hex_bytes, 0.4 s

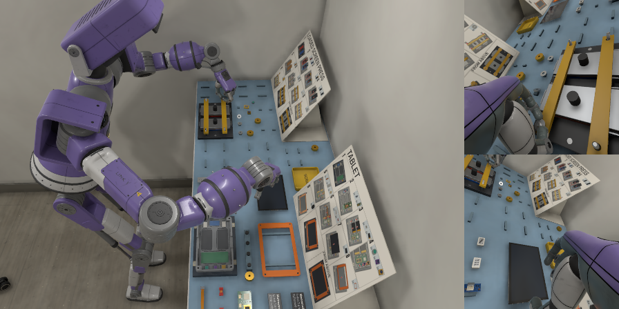R 104 989 763, 0 100 0, 49 0 87, 36, tips 15 11 112, 15 82 114, 6 43 74, -10 40 66. L -36 1075 1317, -10 99 4, -73 -10 68, 5, tips 18 -32 107, 18 -59 108, 7 -44 68, -10 -41 60. Base. Camera 1112, 0 74 68, 100 0 0

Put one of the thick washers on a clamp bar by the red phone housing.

8008008008008008009F38008008008008008008008008008008008007FE7FC828800800800FDE800800800800800800800800800800800800800800800
